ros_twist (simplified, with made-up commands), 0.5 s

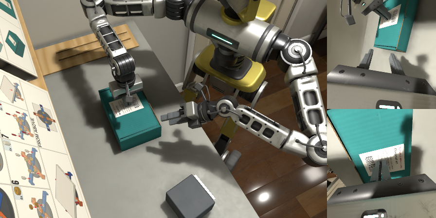R 366 -218 92, 3 -2 -100, 87 -50 3, 5. L 372 -26 155, 43 -74 -51, -49 28 -82, 46. Base. Camera 841 268 1037, -47 -31 -83, -58 82 2

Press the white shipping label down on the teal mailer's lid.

right_twist: {linear: {x: -0.059, y: 0.032, z: -0.013}, angular: {x: 0.00, y: 0.00, z: 0.00}}
right_gripper: {position: 0.007}
left_twist: {linear: {x: 0.000, y: 0.001, z: 0.000}, angular: {x: 0.00, y: 0.00, z: -0.01}}
left_gripper: {position: 0.059}
cmd_vel: {linear: {x: 0.000, y: 0.000}, angular: {z: 0.000}}
